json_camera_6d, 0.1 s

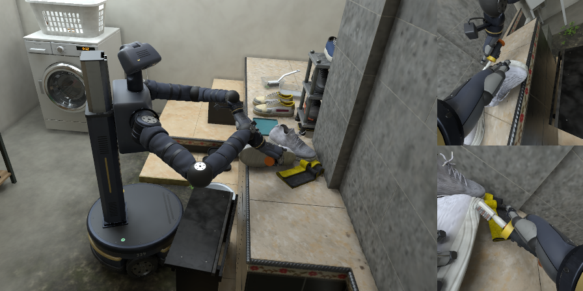R 250 85 1452, 14 79 59, 98 -4 -19, 0, tips 64 98 77, 21 44 89, 5 40 83, -11 38 78, -29 44 70. L 117 -22 1591, 4 92 39, -51 -32 80, 30, tips 55 -104 75, 27 -144 97, 6 -153 102, -18 -144 97, -40 -123 85. Base. Camera 1564, 6 -85 -53
{"right": {"position": [0.250, 0.085, 1.452], "rotation": [0.130, -0.608, 0.784, 0.981, -0.035, -0.190], "gripper": 0.000, "thumb": [0.064, 0.098, 0.077], "index": [0.021, 0.044, 0.089], "middle": [0.005, 0.040, 0.083], "ring": [-0.011, 0.038, 0.078], "little": [-0.029, 0.044, 0.070]}, "left": {"position": [0.117, -0.022, 1.591], "rotation": [-0.857, 0.236, -0.457, -0.513, -0.317, 0.798], "gripper": 0.030, "thumb": [0.055, -0.104, 0.075], "index": [0.027, -0.144, 0.097], "middle": [0.006, -0.153, 0.102], "ring": [-0.018, -0.144, 0.097], "little": [-0.040, -0.123, 0.085]}, "base": [0.000, 0.000, 0.000]}

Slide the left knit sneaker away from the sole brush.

{"right": {"position": [0.230, 0.080, 1.448], "rotation": [0.106, -0.599, 0.794, 0.988, -0.029, -0.154], "gripper": 0.000, "thumb": [0.064, 0.095, 0.080], "index": [0.021, 0.042, 0.083], "middle": [0.005, 0.040, 0.076], "ring": [-0.011, 0.038, 0.072], "little": [-0.029, 0.043, 0.068]}, "left": {"position": [0.117, -0.017, 1.596], "rotation": [-0.854, 0.233, -0.466, -0.520, -0.352, 0.778], "gripper": 0.015, "thumb": [0.056, -0.104, 0.075], "index": [0.027, -0.143, 0.097], "middle": [0.003, -0.141, 0.113], "ring": [-0.018, -0.145, 0.098], "little": [-0.040, -0.123, 0.085]}, "base": [0.000, 0.000, 0.000]}
